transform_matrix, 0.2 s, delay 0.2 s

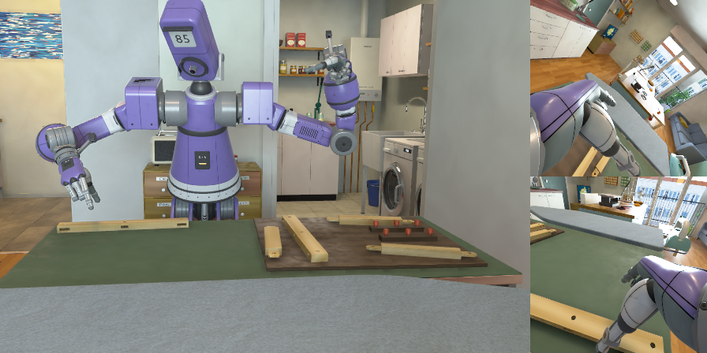R 435 -276 942, 1 44 -90, 99 11 6, 72, tips 15 -12 123, 15 105 124, 6 43 75, -10 40 66. L 340 365 1298, 61 -73 -30, -72 -67 16, 72, tips 15 12 123, 15 -105 124, 6 -44 75, -10 -40 66. Base. Camera 1775 82 1243, -98 8 -17, 8 100 1
right matrix: -0.122 0.993 0.006 0.435 0.890 0.107 0.443 -0.276 0.439 0.059 -0.897 0.942; gripper: 0.072; thumb: 0.015 -0.012 0.123; index: 0.015 0.105 0.124; middle: 0.006 0.043 0.075; ring: -0.010 0.040 0.066
left matrix: 0.315 -0.723 0.614 0.340 -0.115 -0.672 -0.732 0.365 0.942 0.160 -0.295 1.298; gripper: 0.072; thumb: 0.015 0.012 0.123; index: 0.015 -0.105 0.124; middle: 0.006 -0.044 0.075; ring: -0.010 -0.040 0.066
base: 0.000 0.000 0.000

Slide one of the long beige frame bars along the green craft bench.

right matrix: -0.112 0.992 -0.057 0.421 0.874 0.125 0.469 -0.274 0.472 0.003 -0.881 0.941; index: 0.016 0.106 0.124; middle: 0.006 0.044 0.075
left matrix: 0.315 -0.723 0.614 0.340 -0.115 -0.672 -0.732 0.364 0.942 0.160 -0.295 1.299; index: 0.015 -0.106 0.124; ring: -0.010 -0.040 0.067
